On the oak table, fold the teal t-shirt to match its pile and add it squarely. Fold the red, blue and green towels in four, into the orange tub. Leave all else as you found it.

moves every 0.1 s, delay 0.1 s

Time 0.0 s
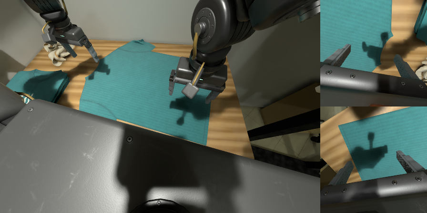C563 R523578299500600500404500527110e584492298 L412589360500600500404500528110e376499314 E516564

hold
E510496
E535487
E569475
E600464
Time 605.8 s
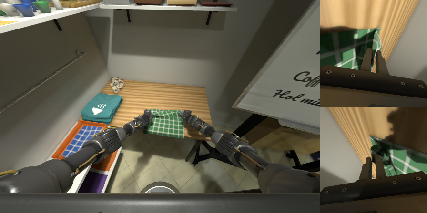C548 R548696405474554580491581442011e580623299 L479697405525558577509419558011e439620304 E500549

R499498498 L501498498
R499497497500500500509 L500498497500500500508
R499496496 L500496496
R499493492500500500508e515501493 L499493492500500500508
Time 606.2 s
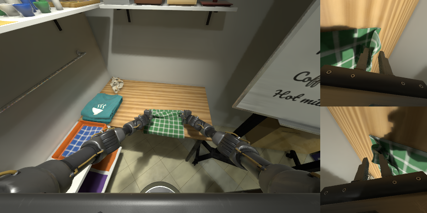C548 R548696404474555580491581442027e582623298 L480696404525558577508419558026e437621304 E500549

R498488487e524502488 L498488487e468505493
R497485482501500500507e528504484 L497485482500500500508
R496485478 L497485478
R496485473500500500506 L496486473500501500506
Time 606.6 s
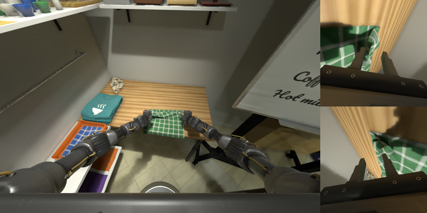C548 R547691398474554580491581442042e590624293 L479691398525558577508419558042e425623301 E500549

R496486468 L496486468
R496488470500500500503 L496489469
R496492475 L497492475
R498496484 L498496485
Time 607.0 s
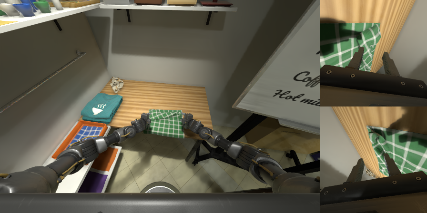C548 R545686386474555580491581442051e600626285 L477686387525559577509419558048e412626295 E500549

L499499494
L500500499500500500503
R500500501
L500500500
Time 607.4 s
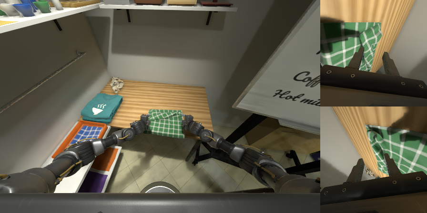C548 R545685383474555580491581442051e602627281 L477686384525558577509419558049e409626292 E500549

hold
hold
hold
hold
hold
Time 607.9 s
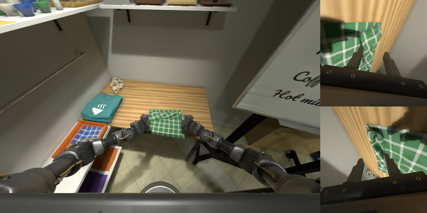C548 R545685384474554580491581442051e603627282 L477686384525558577509419558051e409626292 E500549

R499501489501501499500 L498500492501500499500
R498501476501502499503 L495501483502501499503
R496504462501504498500 L491503472502502499500
R495504455502505497506 L488504466502502498506
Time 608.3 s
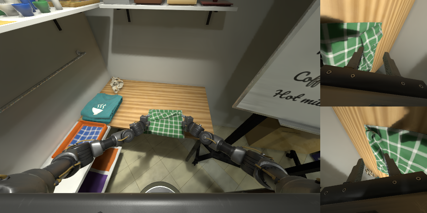C548 R545686379476554580491581442051e603628278 L476686380526557578509419557051e406627290 E500549

R494508449502505496500 L488507463502502498500
R495509450503505496500 L488509464503502498500
R495513451502505496500 L489512465503502498500
R495515454502505496504e488514471 L488514467502502498503
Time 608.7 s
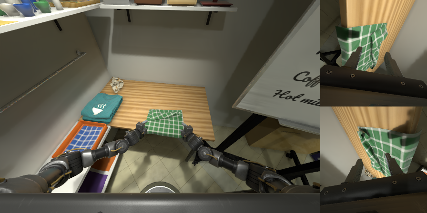C548 R543688360483553583491583445057e604633266 L471688367530554578508417555057e398629281 E500549

R496514462502505497500e487511476 L491513472
R497510473502504497500 L493510481501501499500
R499506486 L497506491
L499503497
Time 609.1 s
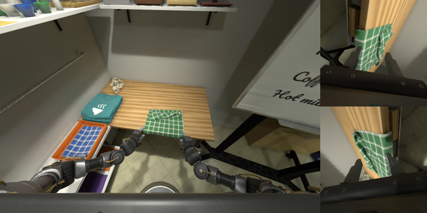C548 R541693345491552585492585448061e600638256 L467693356533552579508415553060e394631273 E500549

hold
hold
L500500500
R500503500500500500503 L500504500501500500503
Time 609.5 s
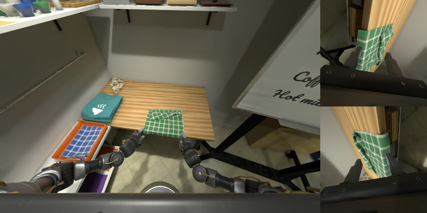C548 R541694344492552585492585448061e599638254 L467694355533552579508415553060e393631272 E500549

R501510500 L501510500
R502518502500500500505 L503518502500500500508
R503526504 L504525504
R503529507 L503529506
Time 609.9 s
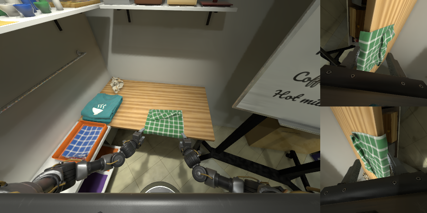C548 R541698344492552585492585448068e598639255 L467698355533551579507415552068e396633272 E500549

R503529508 L502530507
R502525511 L502526511
R502520516 L502520516
R503513521500500500503 L502512521500500500503
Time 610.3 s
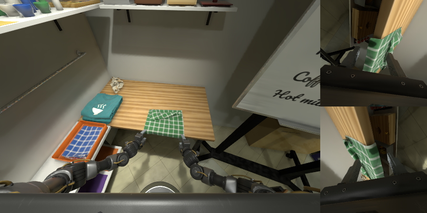C548 R542709347492551585492585448068e592641257 L468709358533551579507415552068e405636273 E500549

R504507524 L503506525
R503502523 L504502523
R502499518 L503500518
R501497509499500500492 L501498508499500501492
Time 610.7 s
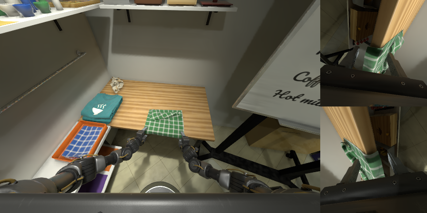C548 R544713356492551586492585448071e587640262 L470713367533551579507415552071e413636278 E500549

R500494498 L500494499
R499491492500500500484 L498491493500500500484e486497499
R499489490 L498489491
R499488492500500500486 L498487492500500500486
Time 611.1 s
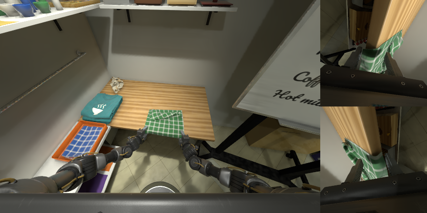C548 R544711357492552585492585448055e589640263 L470711368533552579508415552055e412635280 E500549

R499488494 L500488493
R499489495500500500485 L500489494500500500485
R499491495 L499491495
R499494495501500500487e506498500 L499494496500500500487
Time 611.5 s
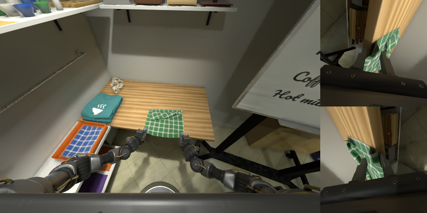C548 R543706354492552585492585447027e592639261 L470706366533552579508415553027e406634278 E500549

R500498496e505499501 L500497496
R500501498500500500493e502500500 L500501497500500500486
R500503498500500500493e499501498 L499504497
R500503498500500500495e498500498
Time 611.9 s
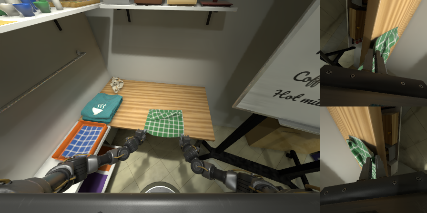C548 R543705353492552585492585448010e594639261 L469704364533552579508415553002e404633278 E500549

R500502498500500500495 L500502498
hold
hold
hold
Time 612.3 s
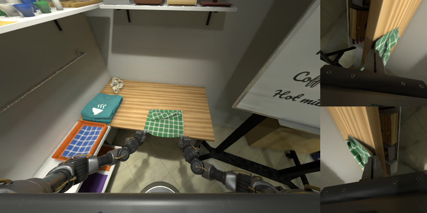C548 R543706352492552585492585448003e593639260 L469706363533552579508415553002e405634277 E500549

hold
R498491503501500500500 L498492501501500500500
R497482507502499500500 L497482503502500500500
R496472512503499500500 L495472505503499500500
R495466515503499500500 L494465506504499500500
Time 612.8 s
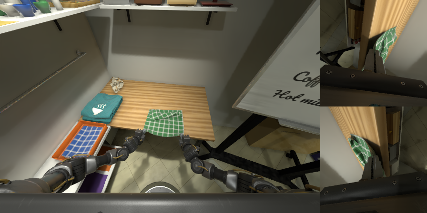C548 R543701354491550586493586449003e594639261 L468701364533551580508414551002e402633277 E500549

R494462517504500500500 L493462507504499500500
R494461517504499500500 L493461507505500499500
R494461516505499500500 L494461507505500499500
R495461516506499500500 L494461507506499499500e484489504
